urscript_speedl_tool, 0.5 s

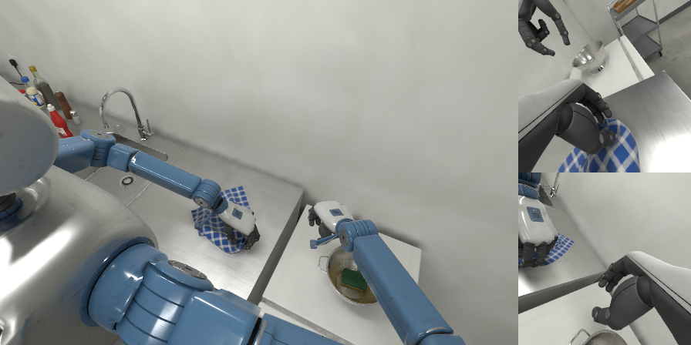R 240 882 567, -2 99 15, -15 -15 98, 48, tips 21 32 177, 34 101 178, 9 101 178, -14 57 94, -30 55 85. L -40 1041 609, 1 100 -1, -98 1 21, 29, tips 21 -41 176, 34 -91 178, 9 -91 178, -14 -57 93, -30 -56 83. Camera 1149, 2 72 69, 100 -3 0

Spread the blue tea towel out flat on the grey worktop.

speedl(in_tool([0.000, 0.000, 0.000, 0.00, 0.00, 0.00]), a=5) # right
rq_move(166) # right
set_thumb([0.000, 0.000, 0.000]) # right
set_index([0.000, 0.000, 0.000]) # right
set_middle([0.000, 0.000, 0.000]) # right
set_ring([0.000, 0.000, 0.000]) # right
set_little([0.000, 0.000, 0.000]) # right
speedl(in_tool([-0.030, 0.024, -0.133, 0.00, 0.00, 0.00]), a=5) # left
rq_move(201) # left
set_thumb([0.000, 0.000, 0.000]) # left
set_index([0.000, 0.000, 0.000]) # left
set_middle([0.000, 0.000, 0.000]) # left
set_ring([0.000, 0.000, 0.000]) # left
set_little([-0.001, 0.001, 0.004]) # left
